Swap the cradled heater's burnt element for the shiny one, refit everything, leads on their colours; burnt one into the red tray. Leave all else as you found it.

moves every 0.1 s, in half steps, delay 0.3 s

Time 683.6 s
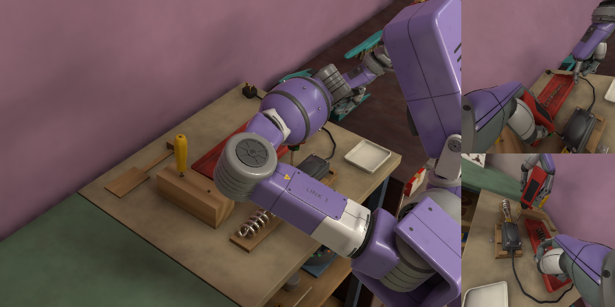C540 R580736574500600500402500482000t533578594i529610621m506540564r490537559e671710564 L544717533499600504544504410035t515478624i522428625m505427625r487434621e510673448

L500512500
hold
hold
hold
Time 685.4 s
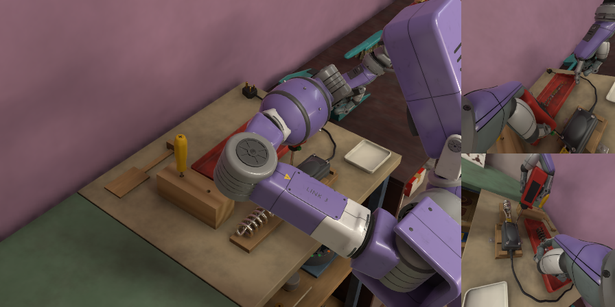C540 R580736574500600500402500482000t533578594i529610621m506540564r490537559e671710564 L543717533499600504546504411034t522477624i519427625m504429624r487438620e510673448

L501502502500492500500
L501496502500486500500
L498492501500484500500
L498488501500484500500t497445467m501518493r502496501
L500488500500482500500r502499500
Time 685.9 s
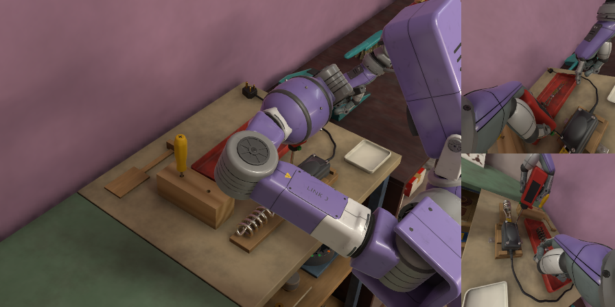C540 R580736574500600500402500482000t533578594i529610621m506540564r490537559e671710564 L544717533498600504549504413034t520477624i519427625m504429625r487437621e510673449

L500490500502482499500t499445468r502502500
L500494500500482500500m500520493r502505499
L500496500500482500500i500536485r503507498
L500498500500482500500t504446469r503506498
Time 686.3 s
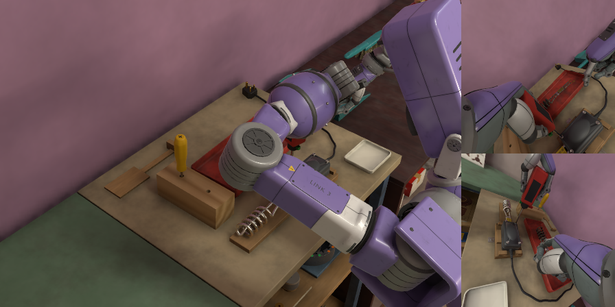C540 R580736574500600500402500482000t533578594i529610621m506540564r490537559e671710564 L543717533498600503562503421035t514477624i520427625m505426625r487433622e513671452

L499498498500482500500
L501498497497482499500i499534486m500522492r502512496
L502498499497486499500
hold
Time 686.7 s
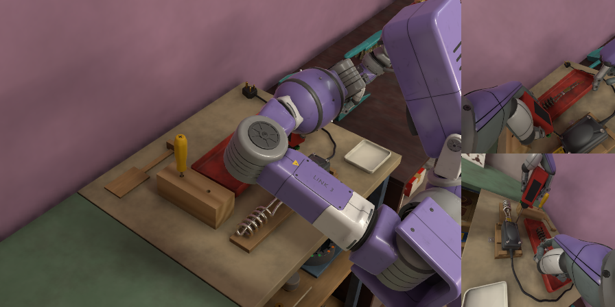C540 R580736574500600500402500482000t533578594i529610621m506540564r490537559e671710564 L543717533498600504573504432035t508477623i521429625m504425625r487431622e515669455

Lt512446470r503512496
hold
Lt514446470i501533486
L501496497
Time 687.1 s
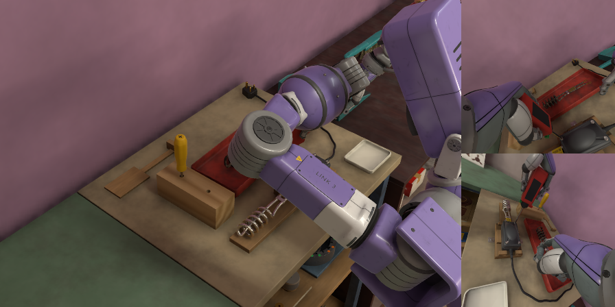C540 R580736574500600500402500482000t533578594i529610621m506540564r490537559e671710564 L543717534497600503580504440034t503477623i519430625m504425625r486430622e516669458

L501492497t515445470
L500488500
L501484502t515445469i497531487r501511497
L502478499
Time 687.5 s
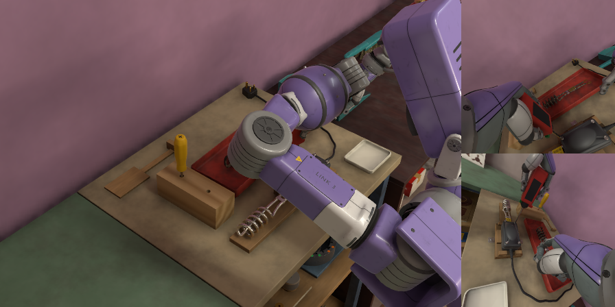C540 R580736574500600500402500482000t533578594i529610621m506540564r490537559e671710564 L543717533497600503579504439034t505477623i522430625m505425625r487430622e516669457

L505470497500506500500
L510472493500516500500t515444468i487526489m499523491r501505499
L517484486498526501500t516445468m499524491r502502499
L518492480498532501500i486528488r502499500
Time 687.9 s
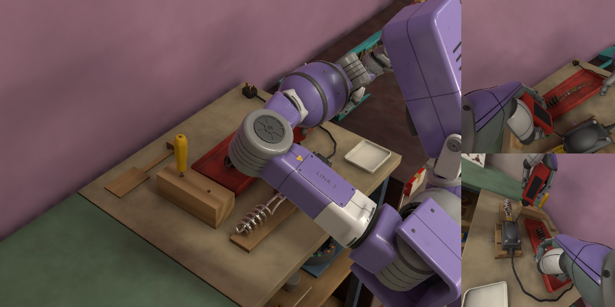C540 R580736574500600500402500482000t533578594i529610621m506540564r490537559e671710564 L543714533497600503579504439033t507477623i534433624m506425626r487435621e517668457

L520498479497536499500i491534486e482504471
L521500481497536499500e482506471
L519500482498534501500t514445468i493535485r502500500e483506473
R500500500 L516504484500528500500
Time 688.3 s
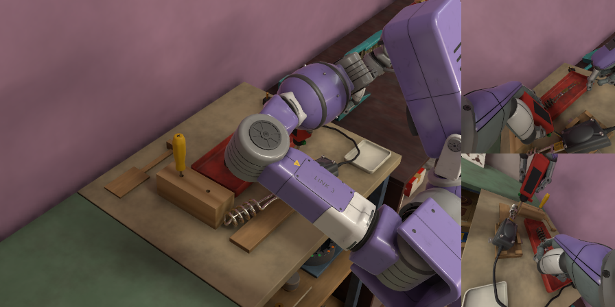C540 R580736574500600500402500482000t533578594i529610621m506540564r490537559e671710564 L547711530497600503566504425035t510477624i527429625m504425626r486436621e515667454

L511508488499520498500
L507510493499512498500t513445467i494536484r502497501
Lr502495501
hold
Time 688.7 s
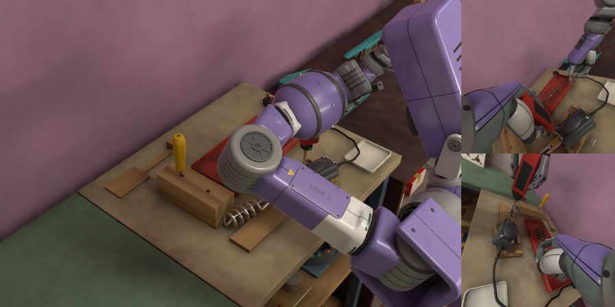C540 R580736574500600500402500482000t533578594i529610621m506540564r490537559e671710564 L551712527498600503547504412035t512477624i526428625m504425625r486436621e511669448

hold
Rt500498503m500500501
Rt499484516i498499501m500498512r500501501
Rt493453531i497497502m499510540r500501503
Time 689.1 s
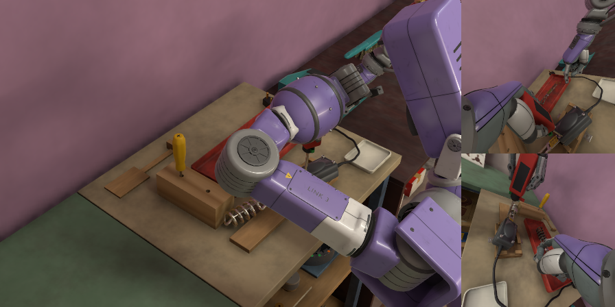C540 R580736574500600500402500482000t533578594i529610621m506540564r490537559e671710564 L551713526499600503543503410035t515477624i522427625m504426625r487438620e510671447

Rt488425528i496496503m500541557r500501504
Rt485426513i497497502m500564547r500502506
Rt487450499i498498501m501551523 Lt508445467i499538484m501522491r502493502
Rt493476495m502532503
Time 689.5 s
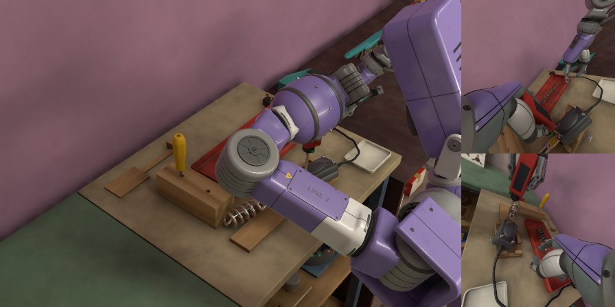C540 R580736574500600500402500482007t530552618i527609623m506541590r490538560e671710564 L551713526499600503543503410035t516477624i521427625m504426625r487438620e510671447

Rm501513499
hold
hold
Lt507445468r502493502
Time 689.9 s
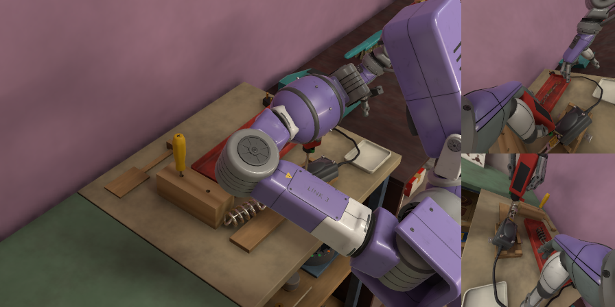C540 R580736574500600500402500482096t516489623i524606624m506602626r490540565e671710564 L551713526499600503543503410035t516477624i522427625m504426625r487438620e510671447

Rt499511502i500491501m500494500 L500488500
Ri500485501m500488500 L500468500
Rm500487500 L490454490
Rt500505500i500495500m500495500 L472450473
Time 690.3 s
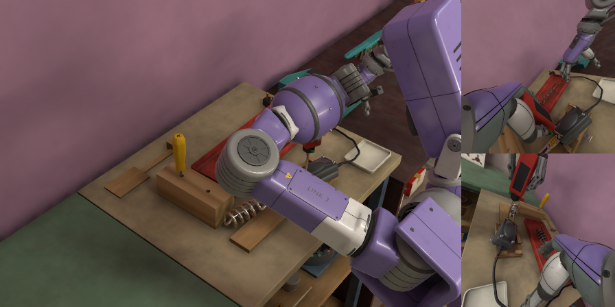C540 R580736574500600500402500482096t516488623i524606624m506606625r490540565e671710564 L551713526499600503543503410035t515477624i522427625m504426625r487438621e510671447

R493500490499506498500t500504500i500499500m500496500 L449458455
R480500478499518496500 L434474439
R467502462499530491500t500504500i500497500m500496500 L427486433501500502500e475518408
R454504447499544488500t501517501i499491501m500491500r500501498 L424490429e480520397
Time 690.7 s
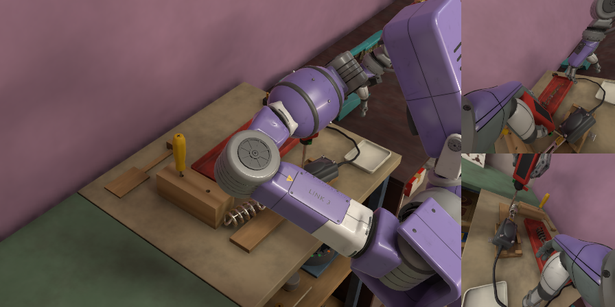C540 R580736574500600500401500483079t515499625i524592625m506594625r490540565e671710564 L547704522499600503543503410035t515477624i522427625m504426625r487437621e510668443

R445502438501552487500t500501500i500501500m500499500r500500501 L426490432e486524403
R439502433500558486500i500503500r500500501 L428490435e492528411
R438502431500560486500 L437490444e497526425
R439502433500560486500m500502500 L453492457e501518446
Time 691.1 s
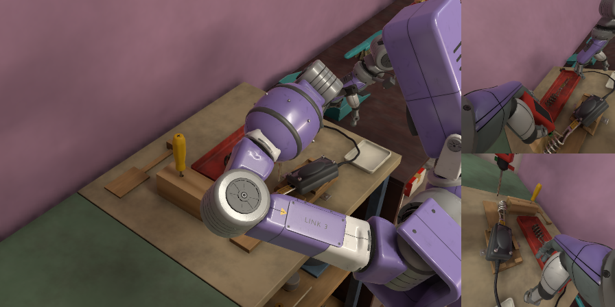C540 R572737565507600499401507508063t515509625i524586626m506588625r490540565e665711566 L532701507498600504543504410035t515477624i522427625m504426625r487437621e505672423

R441504432498560487500 L472494473
R438504428498560487500e371474489 L486496487
R441506432500558486500e381448483 Lt507445468
R444510437500556486500e390446474
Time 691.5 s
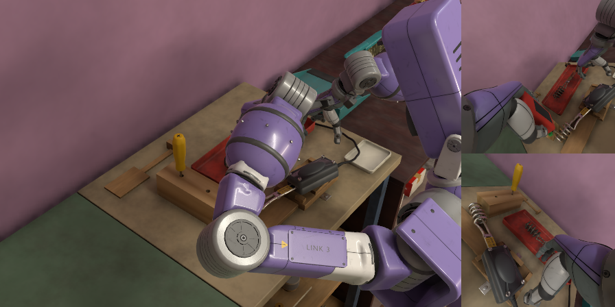C540 R559737550516599494415517550073t515503625i524591626m506591625r490540566e641713569 L520699496498600504543504410035t515477624i522427625m504426625r487437621e505677407

R458520454500542490500e422464476
R481532479499520496500e472480490
R497532495e501492502
R501518502
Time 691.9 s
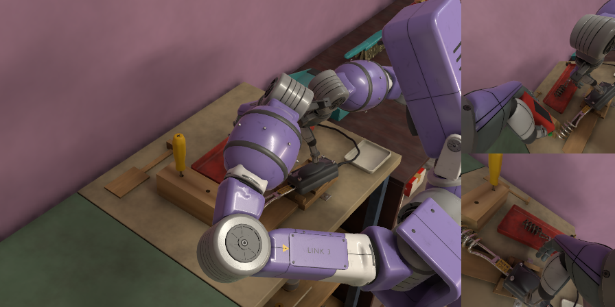C540 R548739535522597486444524580073t515503625i524591626m506591625r490540566e614705564 L519699495498600503543504410035t513477624i522427625m505426625r487436621e505678405

R500504500
hold
hold
R503512498501502502500e504494502
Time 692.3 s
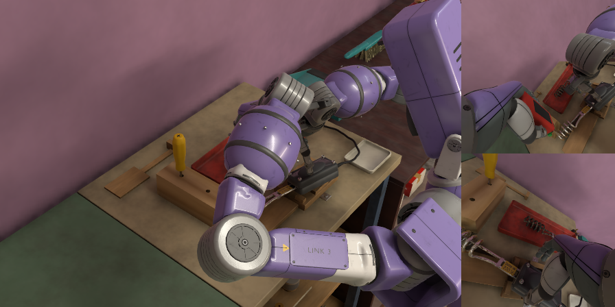C540 R546744534522596484449525582073t515503625i524591626m506591625r490540566e611702563 L519699495498600503543504410035t512476624i522428625m505425625r487436621e505678405

R507524495e508488504
R508530494501500502500e507486503
R508532494e507488503
R507532495e507498503
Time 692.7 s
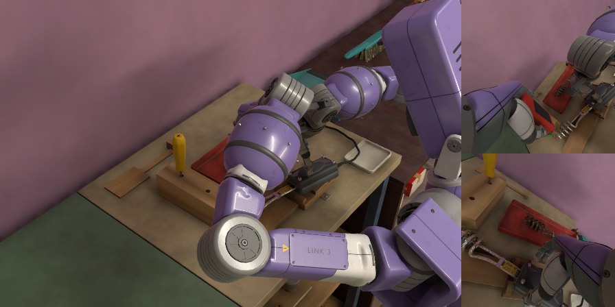C540 R547746533521597485449524583073t515503625i524591626m506591625r490540566e611702563 L519699495498600503543504410035t512476624i522428625m505425625r487436621e505678405

R507530495e503508501
R505518497
hold
hold
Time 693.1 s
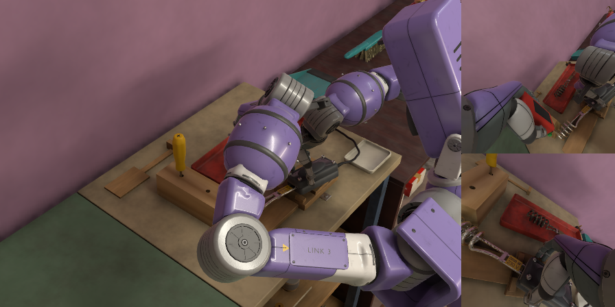C540 R548753532521597485449524583073t515503625i524591626m506591625r490540566e612700564 L519699495498600503543504410035t512476624i522428625m505425625r487436621e505678405

Rt500502500i500498500m500497500
Rt500504500i500496500m500495500
Ri500496500m500495500
Rt500504500i500496500m500495500
Rt500504500i500496500m500495500
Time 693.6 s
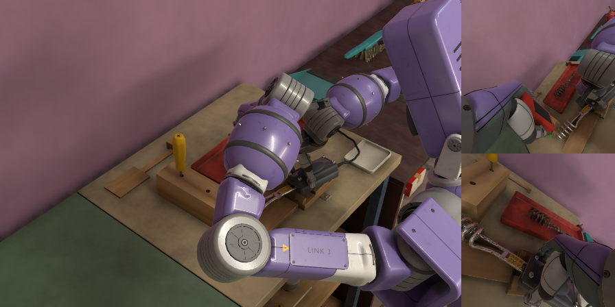C540 R549754532521597485449524583071t515504625i524590626m506590625r490540566e613701564 L519699495498600503543504410035t512476624i522428625m505425625r487436621e505678405

Rt500504500i500496500m500495500
Rt500504500i500496500m500501500
Rt500504500i500495500m500501500
Rt500504500i500501500 Lt511446469r503495501
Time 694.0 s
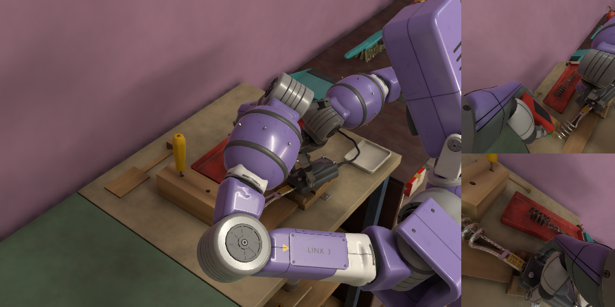C540 R549754532521597485449524583061t515508625i524585626m506584625r490540566e613701564 L519699495498600503543504410035t512476624i522428625m505425625r487436621e505678405

Rt501500500i500499500m500499500
Rt501518497i499490499m500490498r500500498
Rt503537491i498479497m500481496r500500497
Rt504549483i498473495m499475493
Rr500500497
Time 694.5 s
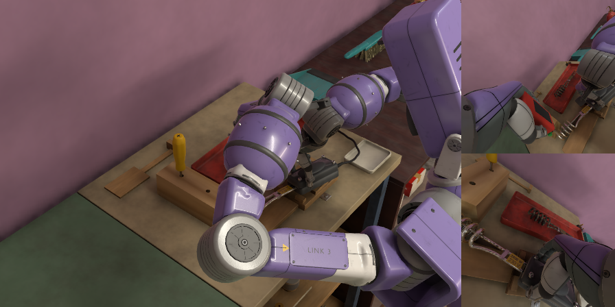C540 R549754532521597485449524583058t515511625i524585626m506585625r490540566e613701564 L519699495498600503543504410035t513477624i522427625m505425625r487436621e505678405

Rt505549482i498471494m499473493r500500497
hold
Rt505549481m499473492r500500497
hold
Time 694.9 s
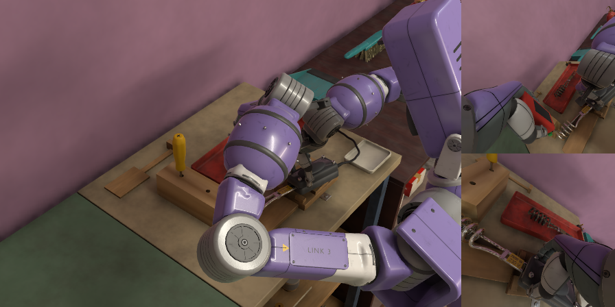C540 R549754532521597485449524583053t515514624i524583625m506583625r490540563e613701564 L519699495498600503543504410035t514477624i522427625m505426625r487436621e505678405

Rr500501497
hold
hold
R500498500r500501498
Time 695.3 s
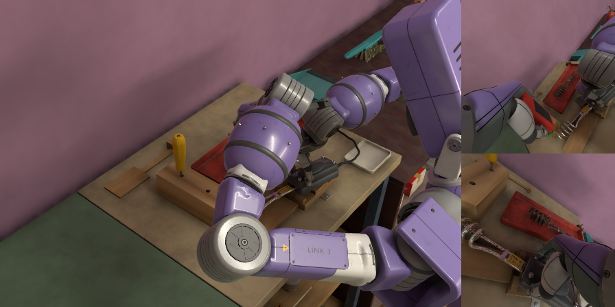C540 R549754532521597485449524583053t515514624i524582625m506582625r490540559e613701564 L519699495498600503543504410035t514477624i522427625m505426625r487436621e505678405

R500496500
R500492500
R500488500r500501499
R500488500
R500488500
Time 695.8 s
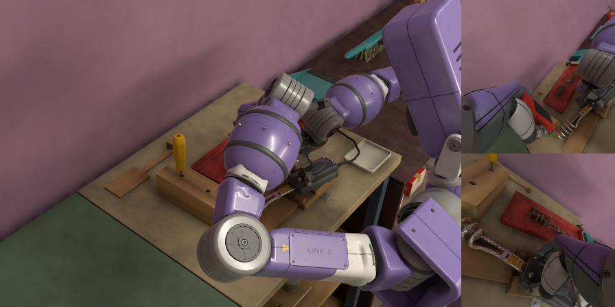C540 R549754532521597485449524583053t515514624i524582625m506582625r490542556e613701564 L519699495498600503543504410035t514477624i522427625m505426625r487436621e505678405

R500488500502494506500
R502492499504488509500
R502496499505486511500
R502496499505486511500
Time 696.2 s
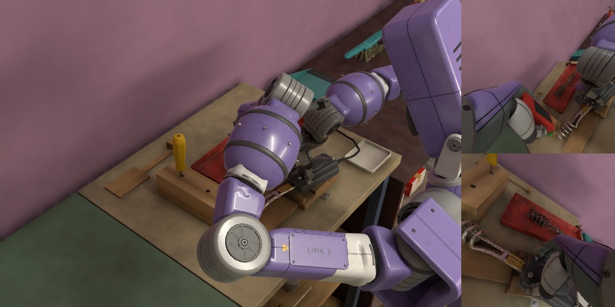C540 R549752532521597485449524583053t515514625i524582625m506582625r490543555e612700564 L519699495498600503543504410035t514477624i522427625m505426625r487436621e505678405

R502496499505486511500
R502496499505486511500t501550481m500475493
R502496499505486511500
R502496499505484511500
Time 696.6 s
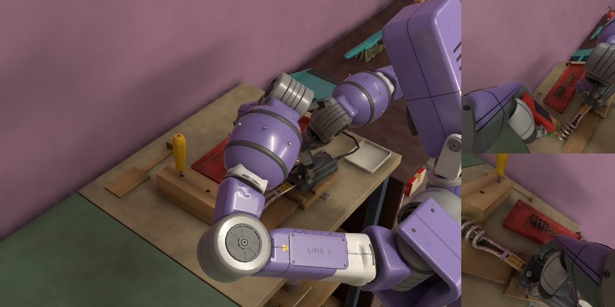C540 R548752532515598490440517578053t518514625i523582625m505581625r490543555e616700565 L519699495498600503543504410035t514477624i522427625m505426625r487436621e505678405

R503496501502484511500
R502496499502484511500t501550481m500475493
R500496500505486511500
R502498499505486511500
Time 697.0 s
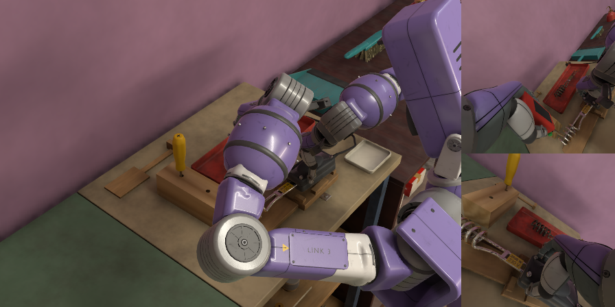C540 R548751532508600496431508572053t517514625i523582625m505582625r490543555e619701566 L519699495498600503543504410035t514477624i522427625m505426625r487436621e505678405

hold
hold
R500496500
hold
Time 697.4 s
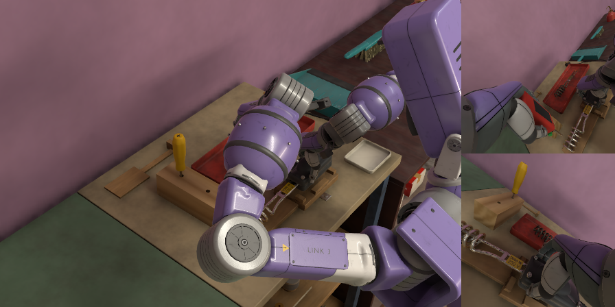C540 R548751532501600500424501564053t515514625i524582625m506582625r490543555e624702567 L519699495498600503543504410035t514477624i522427625m505426625r487436621e505678405

hold
hold
hold
hold
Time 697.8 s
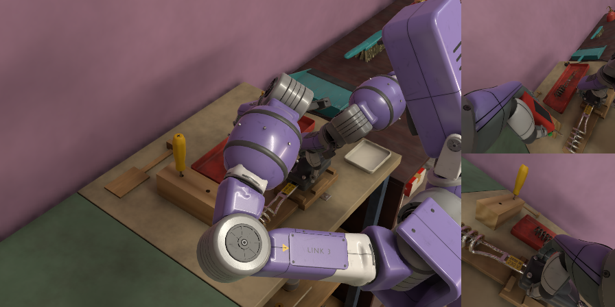C540 R548751532500600500423500564053t514514625i524582625m506582625r490543555e624702568 L519699495498600503543504410035t514477624i522427625m505426625r487436621e505678405

hold
Li498538483m500524490
hold
hold
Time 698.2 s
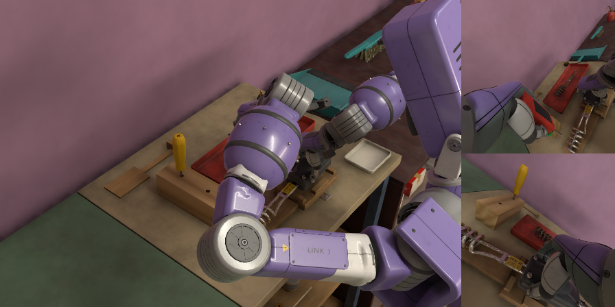C540 R548751532500600500423500564053t514514625i524582625m506582625r490543555e624702568 L519699495498600503543504410035t514477624i522427625m505426625r487436621e505678405

hold
R497498499501500504500
R494498499503502508500
R497500499
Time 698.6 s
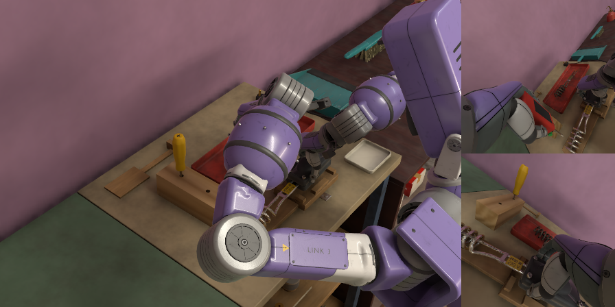C540 R548751532500600500423500564053t514514625i524582625m506582625r490543555e624702568 L519699495498600503543504410035t514477624i523428625m505426625r487436621e505678405

R500500500499500503500e503496501
R501502502497500502500e504498499
R503504501495500503500e511502502
R503506501496500505500
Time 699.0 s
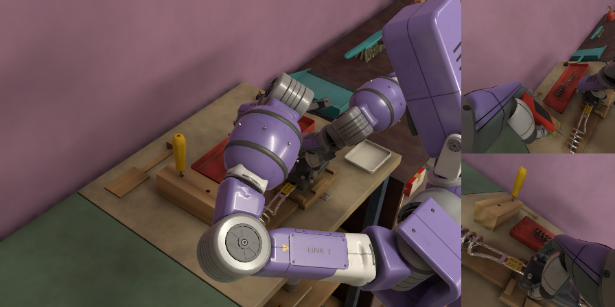C540 R548751532497600501424497565053t513513624i524581625m506582625r490543555e624703567 L519699495498600503543504410035t514477624i523428625m505426625r487436621e505678405

R503506501496500505500
R501504502
R501502502497500502500
R501502502497500502500t506550481
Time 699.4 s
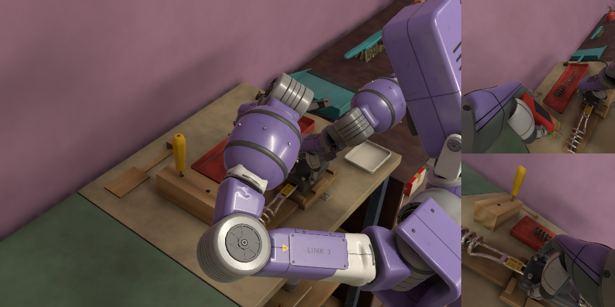C540 R548753533495600499424497565053t513513624i524581625m506582625r490543555e626703568 L519699495498600503543504410035t514477624i523428625m505426625r487436621e505678405

R501504502497500502500
R501506502497500502500
R503508501497500502500
R504510502497500502500
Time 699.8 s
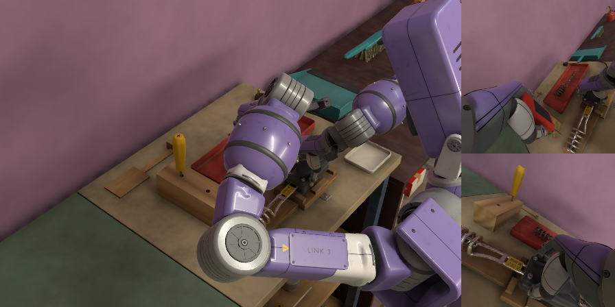C540 R548754533493600497424497565053t513513624i524581625m506582625r490543555e627704568 L519699495498600503543504410035t514477624i523428625m505426625r487436621e505678405

R500498500499500498500t507551481i497473494m499476494
hold
hold
R500496500498500501500
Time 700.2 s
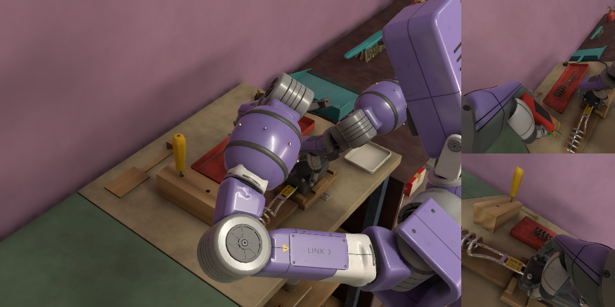C540 R548754533491600496424495565053t513513624i524581625m506581624r490543555e629705569 L519699495498600503543504410035t514477624i523428625m505426625r487436621e505678405

hold
hold
hold
hold
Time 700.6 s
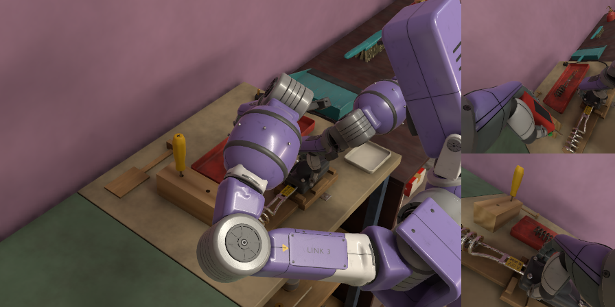C540 R548754533492600496424497565053t513513624i523581626m506582625r490543555e628705568 L519699495498600503543504410035t514477624i523428625m505426625r487436621e505678405

R501498497497500499500
R502498496t508551481
R501500497497500499500
R502500499497500502500
R501502502
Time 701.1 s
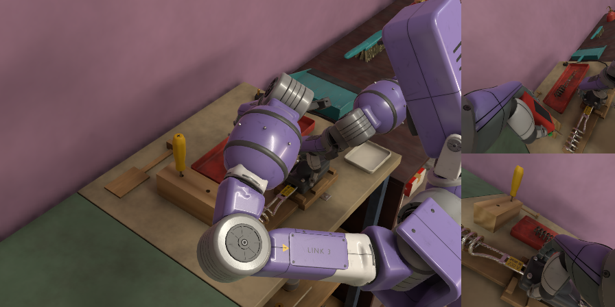C540 R548754533493600495424498565053t514513624i523581626m506582625r490543555e628705568 L519699495498600503543504410035t514477624i523428625m505426625r487436621e505678405

R501502502497500502500
R503502501497502502500
R503502501
R503502501497500502500
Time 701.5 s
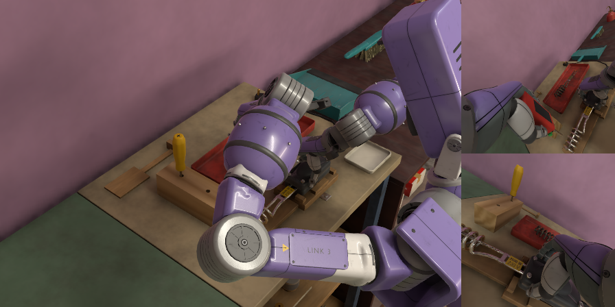C540 R548755533492600494424498565053t515513625i523581626m506581625r490543555e629705568 L519699495498600503543504410035t514477624i523428625m505426625r487436621e505678405

R503504501497500502500
R503504501
R503504501
R500502500
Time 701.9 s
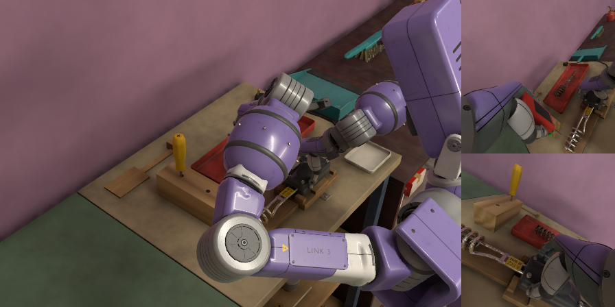C540 R548756533491599492424498566053t515513625i523581626m506581625r490543555e630706569 L519699495498600503543504410035t514477624i523428625m505426625r487436621e505678405

R500504500
R503504501498500501500
hold
R500498500
hold
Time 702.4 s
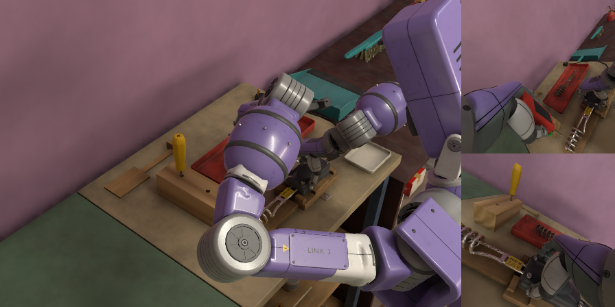C540 R548756533491599492425498566053t515513625i523581626m506581625r490543555e631707569 L519699495498600503543504410035t514477624i523428625m505426625r487436621e505678405

hold
hold
Rt505551481
hold
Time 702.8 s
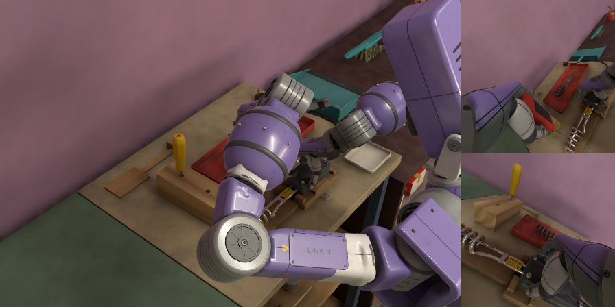C540 R548756533491599491424498565053t515513625i523581626m506581625r490543555e631707569 L519699495498600503543504410035t514477624i523428625m505426625r487436621e505678405

R502502499t502528494i499486498m500487498
Rt501500500i501500500m500499500
R502502499500500500500t500499500i500501500m500501500
Rt500499500i500501500m500501500
R500502500t500499500i499502500m500501500
Rt500498500i500502500m500502500
Rt500491499i500508500m500508500r500499504
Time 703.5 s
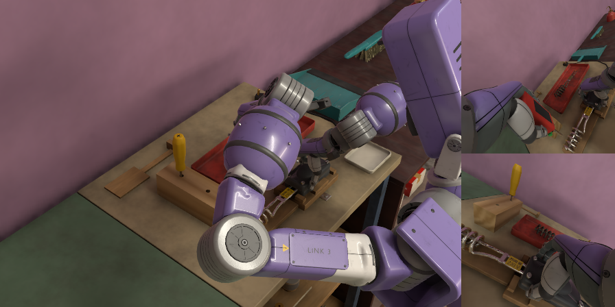C540 R548757533490599492425498566057t515511625i524583626m506583625r490543555e631707569 L519699495498600503543504410035t514477624i523428625m505426625r487436621e505678405

Rt500488499i500513500m500514500r500497506
R500488500t500490500i500511500r500498508
R502468499t500496500i500504499m500505500
R506446505i500498499m500498500r500500504
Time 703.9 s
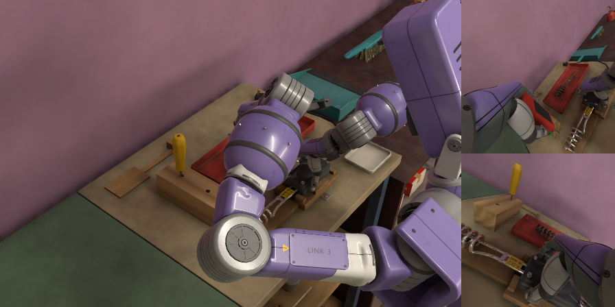C540 R548757533490599491424498565068t515506624i523589626m506588625r490542557e631707569 L519699495498600503543504410035t514477624i523428625m505426625r487436621e505678405

R514430517t500502500i500497500m500496500r500500503
R531434537502494499500 L509498506
R552454561502482499500e600470504 L522502518
R563474578503466498500e629480496 L539504536
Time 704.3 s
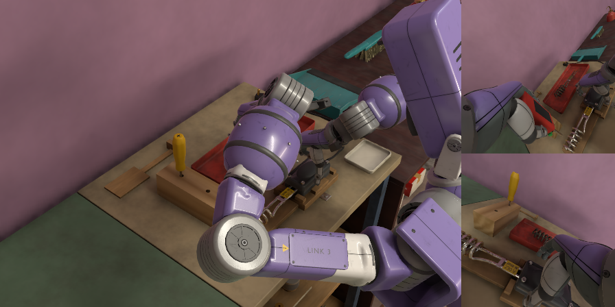C540 R549749534490599492425498566081t515499624i523594625m506596625r490540564e632704569 L519699495498600503543504410035t514477624i523428625m505426625r487436621e505678405

R566484581507450495500 L555506552
R564488582509438496500 L564508561
R563490581508436497500 L569510564
R559490578509440499500 L570510563e516472586
